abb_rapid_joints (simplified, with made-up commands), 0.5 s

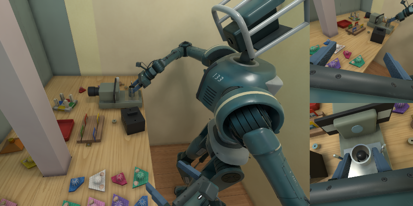R joints 77 62 -90 124 40 -58 -119, 506 -200 1024, 69 17 -71, 26 -97 2, 49. L joints -44 29 69 130 125 -75 119, 267 373 1124, 71 -65 -26, -69 -72 -9, 110. Torso joints 466. Base. Camera 301 613 1547, 6 -80 -60, -99 -13 7
T_ROB_R: MoveAbsJ [77.1,61.7,-89.7,124.2,39.6,-57.9,-118.8], v10, fine, tool0;
T_ROB_R: g_MoveTo 49.4;
T_ROB_L: MoveAbsJ [-44.2,28.9,69.1,129.9,124.5,-74.6,119.2], v10, fine, tool0;
T_ROB_L: g_MoveTo 110.0;
Set_torso [465.9];
Set_base [0.0,0.0,0.0];

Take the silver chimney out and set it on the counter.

T_ROB_R: MoveAbsJ [77.4,61.7,-89.5,124.3,40.1,-58.1,-118.9], v10, fine, tool0;
T_ROB_R: g_MoveTo 33.3;
